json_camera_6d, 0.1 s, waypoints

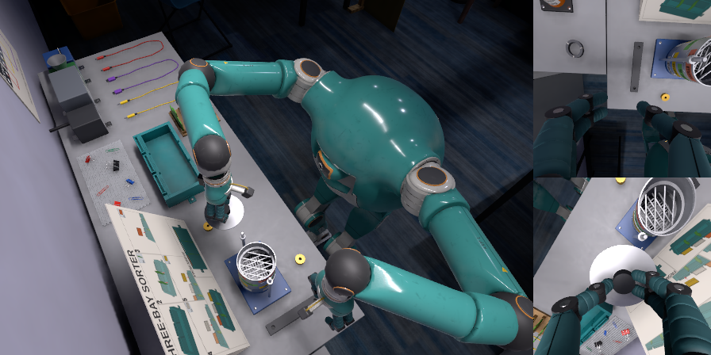R -109 76 882, -1 53 85, -27 82 -51, 22, tips 0 -19 145, 12 20 147, -12 20 147. L 129 279 758, 0 54 84, -51 -72 46, 40, tips 0 29 146, 12 -28 147, -12 -28 147. Base. Camera 1007, 0 -54 -84
{"right": {"position": [-0.109, 0.076, 0.882], "rotation": [0.964, 0.230, -0.133, -0.265, 0.818, -0.511], "gripper": 0.022, "thumb": [0.000, -0.019, 0.145], "index": [0.012, 0.020, 0.147], "middle": [-0.012, 0.020, 0.147]}, "left": {"position": [0.129, 0.279, 0.758], "rotation": [-0.858, 0.430, -0.281, -0.514, -0.723, 0.462], "gripper": 0.040, "thumb": [0.000, 0.029, 0.146], "index": [0.012, -0.028, 0.147], "middle": [-0.012, -0.028, 0.147]}, "base": [0.000, 0.000, 0.000]}

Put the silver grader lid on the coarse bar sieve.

{"right": {"position": [-0.093, 0.090, 0.865], "rotation": [0.973, 0.194, -0.123, -0.230, 0.821, -0.522], "gripper": 0.008, "thumb": [0.000, -0.001, 0.137], "index": [0.012, 0.005, 0.141], "middle": [-0.012, 0.005, 0.142]}, "left": {"position": [0.129, 0.280, 0.758], "rotation": [-0.854, 0.439, -0.281, -0.521, -0.720, 0.458], "gripper": 0.040, "thumb": [0.000, 0.029, 0.145], "index": [0.012, -0.028, 0.146], "middle": [-0.012, -0.028, 0.146]}, "base": [0.000, 0.000, 0.000]}
